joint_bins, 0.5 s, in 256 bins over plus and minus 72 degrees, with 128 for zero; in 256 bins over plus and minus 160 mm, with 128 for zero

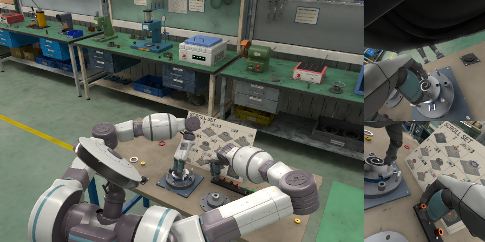R joints -17 120 45 115 80 -40 36, 735 -265 46, 0 0 -100, 92 38 0, 21, tips 22 37 154, 34 79 155, 9 79 155. L joints 130 11 -91 75 129 -107 -111, 680 -85 84, 0 2 -100, 100 -1 0, 37, tips 22 -28 153, 34 -86 155, 9 -85 154. Torso joints 305. Base. Camera -525 -457 1104, 83 25 -50, 29 -96 0

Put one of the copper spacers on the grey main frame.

128 128 128 128 128 128 128 45 128 128 128 128 128 128 128 128 128 129 128 129 127 129 126 129 102 128 132 128 128 124 128 128 123 129 128 128 128 128
